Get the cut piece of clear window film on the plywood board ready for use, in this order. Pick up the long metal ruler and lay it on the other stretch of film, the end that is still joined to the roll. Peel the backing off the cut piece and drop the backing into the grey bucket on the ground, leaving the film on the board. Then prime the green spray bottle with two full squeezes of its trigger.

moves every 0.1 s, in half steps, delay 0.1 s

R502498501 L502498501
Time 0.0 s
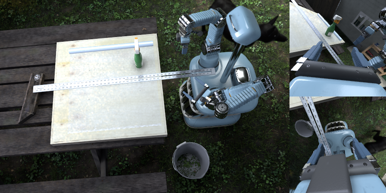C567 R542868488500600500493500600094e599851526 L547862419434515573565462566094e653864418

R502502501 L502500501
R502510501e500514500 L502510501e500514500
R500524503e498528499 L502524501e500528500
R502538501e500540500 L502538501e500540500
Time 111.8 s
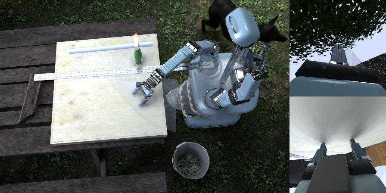C567 R468907416443576469547500412079e558878488 L588729390451414489425536555002e616859400

L587488509494494513500
L587490509494494513500
L587492512493494515500
L587492509494496516500
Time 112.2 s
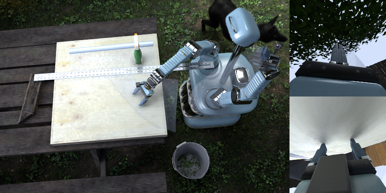C567 R468907416443576469547500412079e558878488 L606728391459409490420531551002e620860399

L586494508495496515500
L582496510494496513500
L579498507494494513500
L577500506495494512500
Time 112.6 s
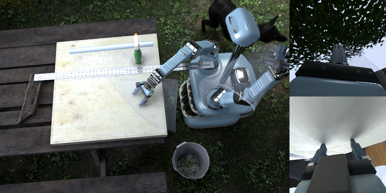C567 R468907416443576469547500412079e558878488 L622728392468406493415525547001e623861398

L574500506495496512500
L570502508495496512500
L570504505498496511500
L570504505498496511500
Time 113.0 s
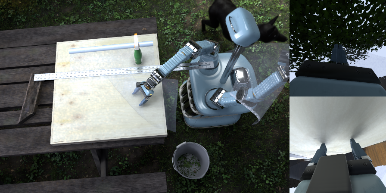C567 R468907416443576469547500412079e558878488 L637729393475403494412520543001e628862398

L563502507497496510500
L550502506496496507500
L536500504498496506500
L519498503
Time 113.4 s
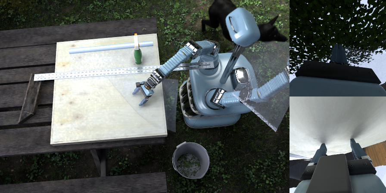C567 R468907416443576469547500412079e558878488 L647730394481402495410516541001e632863399

hold
hold
hold
hold
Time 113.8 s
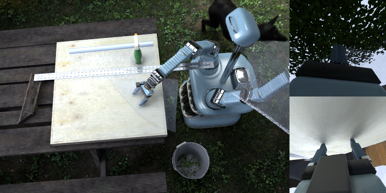C567 R468907416443576469547500412079e558878488 L648730393481402495410515540001e632863399

hold
hold
hold
hold
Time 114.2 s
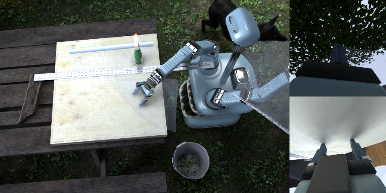C567 R468907416443576469547500412079e558878488 L648730394481402495410515540001e632863399

hold
hold
hold
hold
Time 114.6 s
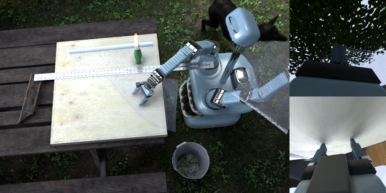C567 R468907416443576469547500412079e558878488 L648730394481402495410515540001e632863399

hold
hold
hold
hold
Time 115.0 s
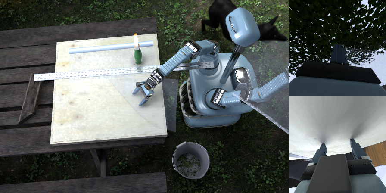C567 R468907416443576469547500412079e558878488 L648730393481402495410515540001e632863399

L500498503
L497498500
L493500496500500497500
L484504491501500493500
